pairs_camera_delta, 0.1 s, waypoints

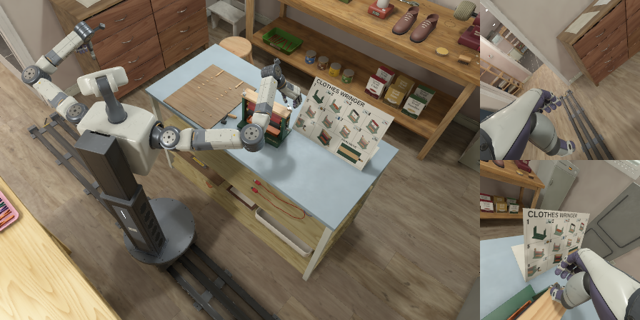R 248 -288 1680, 2 50 87, 99 11 -9, 25, tips 15 26 124, 21 66 125, 4 67 126, -13 68 122, -28 69 109. L -823 -581 1871, -2 58 81, 71 58 -40, 74, tips 15 -2 124, 21 -91 125, 4 -91 125, -12 -91 122, -28 -93 108. Base. Camera 2293, 0 -58 -81

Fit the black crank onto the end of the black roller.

R: position x=+0 y=-8 z=-11 rotation rx=+0.1 ry=+0.4 rz=-0.1 grip=-1 thumb thumb_x=-1 thumb_y=+0 thumb_z=+0 index index_x=+0 index_y=+0 index_z=+0 middle middle_x=+0 middle_y=-1 middle_z=-1 ring ring_x=+0 ring_y=+1 ring_z=+0 little little_x=+0 little_y=+0 little_z=+0 | L: position x=+0 y=+0 z=+0 grip=+1 thumb thumb_x=+0 thumb_y=+0 thumb_z=+0 index index_x=+0 index_y=+0 index_z=+0 middle middle_x=+0 middle_y=+0 middle_z=+0 ring ring_x=+0 ring_y=+0 ring_z=-1 little little_x=+0 little_y=+0 little_z=+0 | base forward=+0 left=+0 turn_left=+0.1
